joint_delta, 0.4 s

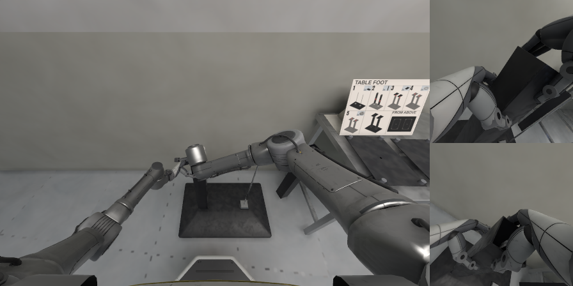R joints 66 12 -102 77 27 -64 108, 634 94 690, 0 0 -100, 100 0 0, 70, tips 12 8 134, 25 93 135, 7 94 135, -12 94 131. L joints 21 21 -26 61 110 -32 -16, 635 104 613, 0 -91 -41, -100 0 0, 70, tips 12 -7 134, 27 -93 135, 7 -94 135, -11 -94 131. Torso joints 706. Base. Head 0 48. Camera 130 1 1404, 67 0 -74, 0 -100 0

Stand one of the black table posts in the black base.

R493496495487500511499485t503539493i499479498m500487499r500494500 L503491506480501494482485t503461493i497520498m499511499r499505500 T498 B500500500 E499500
